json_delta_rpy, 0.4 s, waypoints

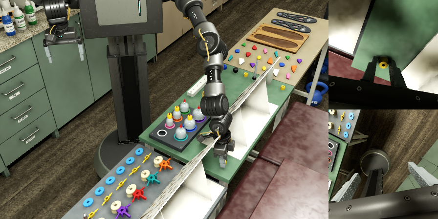R 364 -230 382, 0 0 -100, 0 -100 0, 110. L 655 355 16, 6 12 -99, -90 44 0, 28. Base. Camera 1623 23 1125, -77 8 -64, 12 99 -2

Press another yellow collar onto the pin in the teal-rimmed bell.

{"right": {"position": {"x": -0.2, "y": 0.2, "z": 0.1}}, "left": {"position": {"x": -0.3, "y": -1.0, "z": 5.8}, "rotation": {"roll": 0.0, "pitch": 0.0, "yaw": -0.1}, "grip": 0.09}, "base": {"forward": 0.0, "left": 0.1, "turn_left": 0.0}}
